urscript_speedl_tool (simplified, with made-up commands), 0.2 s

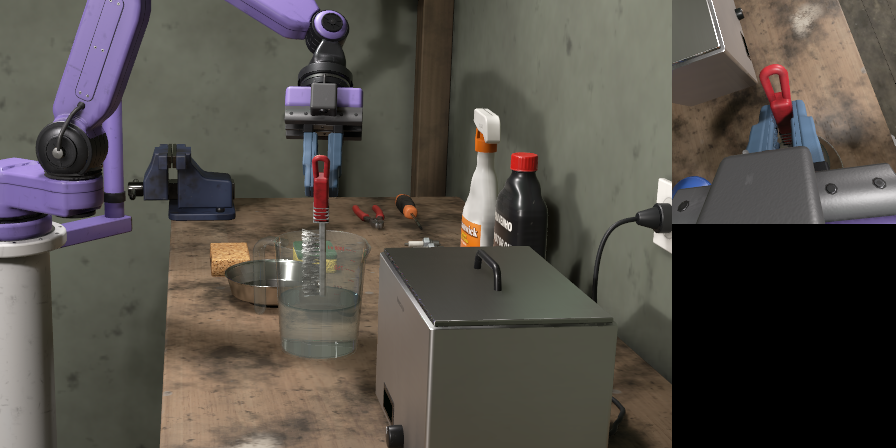R -12 265 1325, -1 78 -62, -100 0 2, 17. Camera 1379, 0 23 97, 100 -2 0

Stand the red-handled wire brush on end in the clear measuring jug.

speedl(in_tool([-0.105, -0.006, 0.070, 0.01, 0.08, 0.01]), a=5)
rq_move(255)
